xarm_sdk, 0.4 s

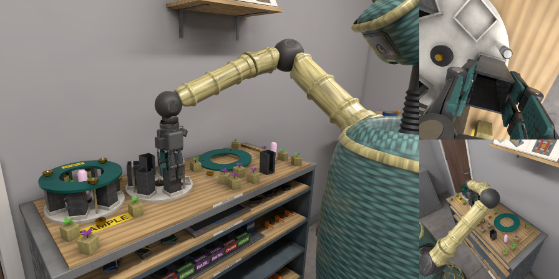R 692 19 979, -1 0 -100, -97 24 1, 44. Base. Camera 47 690 1362, 56 -78 -28, -81 -59 0
arm.set_servo_cartesian([691.7, 19.1, 978.7, 179.6, 0.1, -104.1])
arm.set_gripper_position(330)
base.move(0.0, 0.0, 0.0)

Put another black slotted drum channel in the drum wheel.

arm.set_servo_cartesian([692.0, 18.4, 977.6, 179.6, 0.3, -104.1])
arm.set_gripper_position(415)
